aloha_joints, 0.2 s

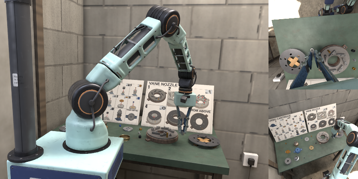R joints 58 41 28 93 -23 52 -28, 449 -334 86, 0 -1 -100, -11 99 -1, 11. Torso joints 372. Base. Camera -580 -229 452, 98 14 -17, 14 -99 4
[1.013, 0.715, 0.483, 1.625, -0.405, 0.899, -0.491, 0.08, 0.372, 0.000, 0.000, 0.000]

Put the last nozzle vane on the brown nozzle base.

[0.897, 0.731, 0.466, 1.595, -0.393, 0.899, -0.282, 0.05, 0.372, 0.000, 0.000, 0.000]
